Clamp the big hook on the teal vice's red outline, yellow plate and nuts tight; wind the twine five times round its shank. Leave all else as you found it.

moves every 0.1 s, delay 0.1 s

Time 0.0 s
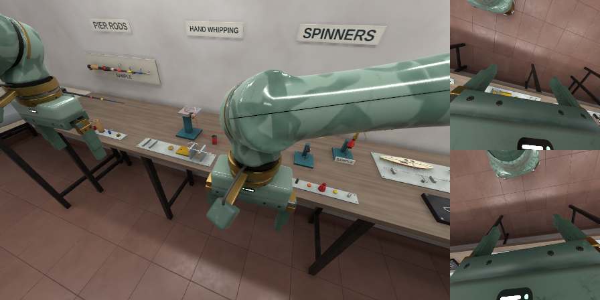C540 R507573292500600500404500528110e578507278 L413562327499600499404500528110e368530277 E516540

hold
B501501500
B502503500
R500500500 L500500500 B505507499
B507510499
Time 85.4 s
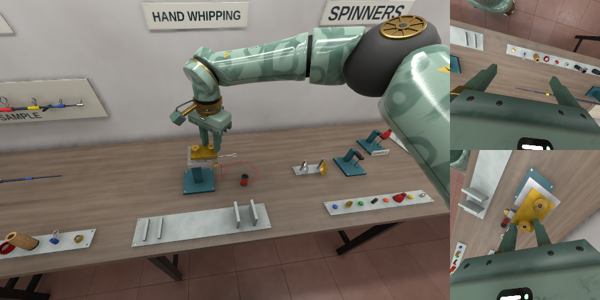C545 R488585343500600500408500540034e552515312 L381560286500600499401500487110e360529222 E492545

R500499500500438500500
R500499499500438500500
R500500499500452500500
R500500500500476500500
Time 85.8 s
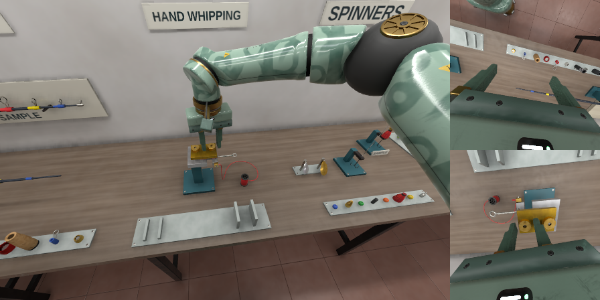C545 R488585343500600500407500464034e551515312 L381560286500600499401500487110e360529222 E492545

hold
R501499499500500500500
R501499499
hold
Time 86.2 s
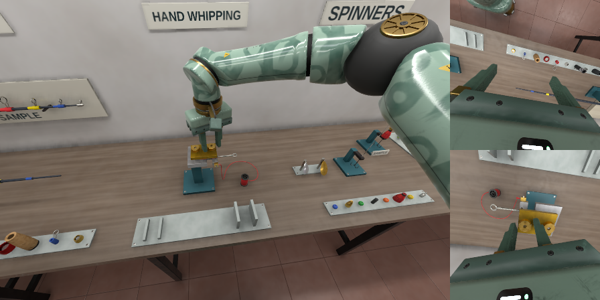C545 R488585343500600500411500453034e552515312 L381560286500600499401500487110e360529222 E492545

R500500500500500500466
hold
hold
hold
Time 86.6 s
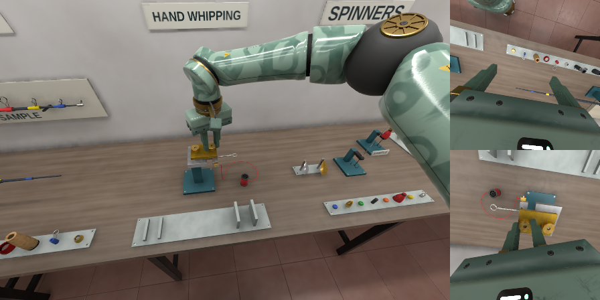C545 R488585343500600500412500453023e551515312 L381560286500600499401500487110e360529222 E492545

R500499500500514500500
R500499500500537500500
R500499500500554500500
R500499500500560500500
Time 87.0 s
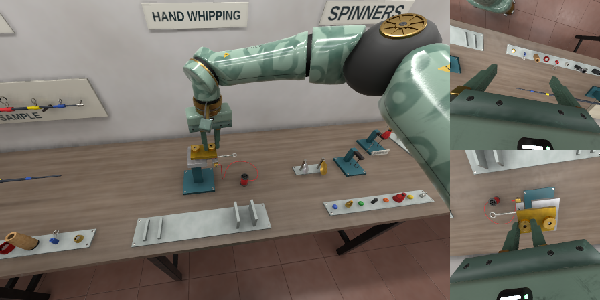C545 R488585343500600500401500487023e551515312 L381560286500600499401500487110e359529222 E492545

R500499500500561500500
R500499500500561500500
R500499500500562500500
R500499500500561499500
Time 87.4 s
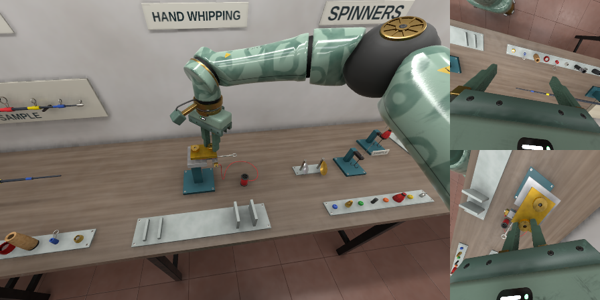C545 R488585343500600499428500569023e552516312 L381560286500600499401500487110e359529222 E492545

R499500500500561499500
R499500500501561500500
R499500500501561500500
R500500500500561500500
